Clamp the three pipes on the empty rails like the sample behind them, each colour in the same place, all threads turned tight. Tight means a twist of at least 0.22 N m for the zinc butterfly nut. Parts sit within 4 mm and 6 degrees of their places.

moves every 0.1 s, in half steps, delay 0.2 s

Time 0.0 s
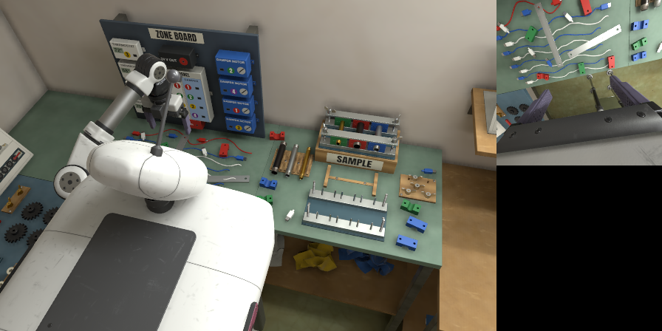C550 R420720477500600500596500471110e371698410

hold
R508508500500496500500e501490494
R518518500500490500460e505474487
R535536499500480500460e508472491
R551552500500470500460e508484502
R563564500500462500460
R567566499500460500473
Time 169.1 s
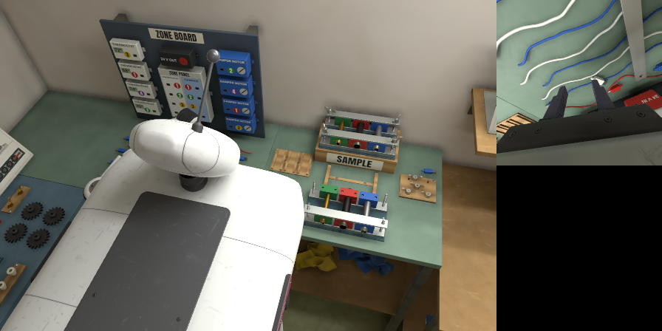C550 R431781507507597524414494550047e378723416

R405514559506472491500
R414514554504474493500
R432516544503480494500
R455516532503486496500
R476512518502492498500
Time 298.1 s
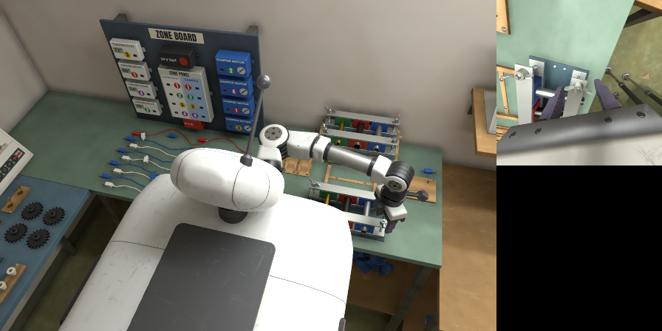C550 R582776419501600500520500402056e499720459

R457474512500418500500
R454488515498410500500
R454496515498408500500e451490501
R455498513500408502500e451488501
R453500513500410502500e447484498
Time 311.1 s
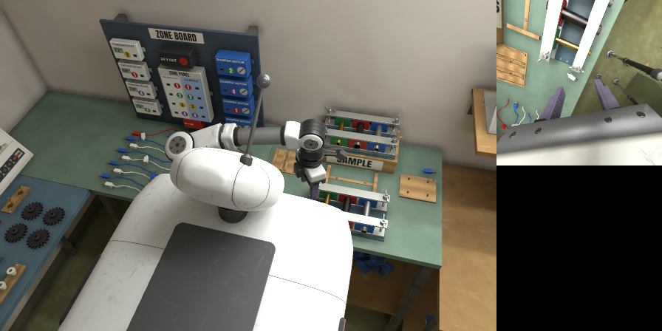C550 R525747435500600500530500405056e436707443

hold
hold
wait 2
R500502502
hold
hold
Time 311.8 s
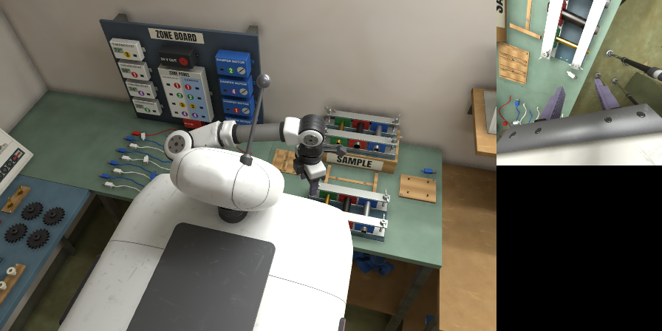C550 R524745434500600500530500405056e436706443

hold
hold
hold
hold
hold
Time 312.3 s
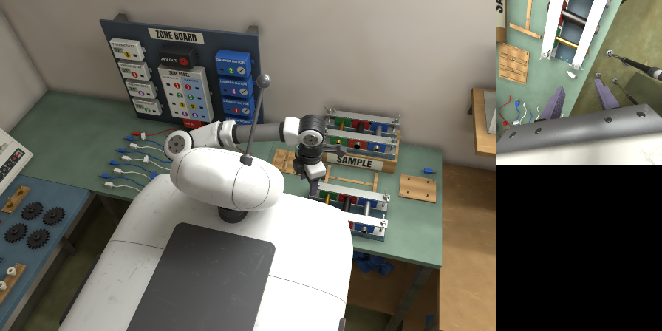C550 R524745434500600500530500405056e436706443

hold
hold
hold
hold
hold
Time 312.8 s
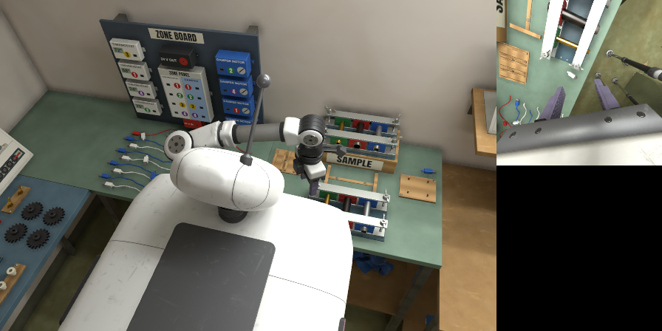C550 R524745434500600500530500405056e436706443

done
